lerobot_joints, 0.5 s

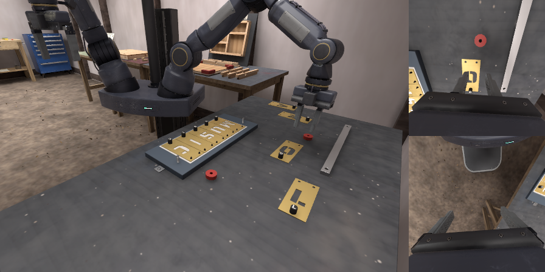R joints -34 14 -5 100 -17 76 34, 382 -97 279, 0 0 -100, 0 100 0, 110. L joints 84 32 26 75 -20 59 -84, 254 674 81, 7 -4 -100, 46 89 -1, 40. Torso joints 542. Base. Camera 920 524 372, -84 -24 -48, -27 96 0
{"right_j1.pos": -33.5, "right_j2.pos": 14.4, "right_j3.pos": -4.7, "right_j4.pos": 99.7, "right_j5.pos": -16.7, "right_j6.pos": 76.5, "right_j7.pos": 34.3, "right_grip.pos": 100, "left_j1.pos": 84.1, "left_j2.pos": 31.6, "left_j3.pos": 25.9, "left_j4.pos": 75.0, "left_j5.pos": -20.2, "left_j6.pos": 59.4, "left_j7.pos": -84.1, "left_grip.pos": 36, "t1.pos": 541.6, "forward.pos": 0.0, "left.pos": 0.0, "turn_left.pos": 0.0}

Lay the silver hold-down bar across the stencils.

{"right_j1.pos": -33.5, "right_j2.pos": 14.4, "right_j3.pos": -4.7, "right_j4.pos": 99.8, "right_j5.pos": -16.8, "right_j6.pos": 76.4, "right_j7.pos": 34.3, "right_grip.pos": 100, "left_j1.pos": 81.4, "left_j2.pos": 49.9, "left_j3.pos": 21.6, "left_j4.pos": 38.5, "left_j5.pos": -23.5, "left_j6.pos": 75.1, "left_j7.pos": -91.8, "left_grip.pos": 36, "t1.pos": 541.7, "forward.pos": 0.0, "left.pos": 0.1, "turn_left.pos": 0.0}
